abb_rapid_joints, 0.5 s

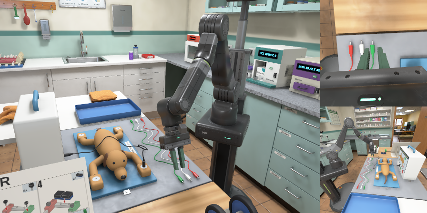R joints 7 46 82 31 44 -83, 613 -40 67, 23 34 -91, 82 -57 0, 18. Torso joints 495. Base. Camera 1307 224 583, -83 -42 -35, -46 89 2
MoveAbsJ [6.7,46.4,81.5,31.0,44.4,-82.8], vmax, fine, tool0;
g_MoveTo 18.1;
Set_torso [495.2];
Set_base [0.0,0.0,0.0];

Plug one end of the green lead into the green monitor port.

MoveAbsJ [8.7,46.6,83.2,40.6,42.6,-90.0], vmax, fine, tool0;
Set_base [0.1,0.0,0.0];
